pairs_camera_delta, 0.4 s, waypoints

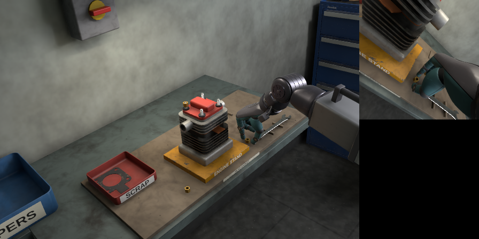R 208 55 1073, 9 83 54, -70 -34 63, 7, tips 15 29 122, 15 66 123, 6 36 86, -8 32 79, -18 32 70. Base. Camera 658, -11 -85 -52

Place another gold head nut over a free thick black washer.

position x=+0 y=+2 z=+1 grip=-7 thumb thumb_x=+0 thumb_y=+5 thumb_z=+0 index index_x=+0 index_y=-5 index_z=-1 middle middle_x=+0 middle_y=+0 middle_z=+0 ring ring_x=+0 ring_y=+0 ring_z=+0 little little_x=+0 little_y=+0 little_z=+1 | base forward=+0 left=+0 turn_left=+0.0
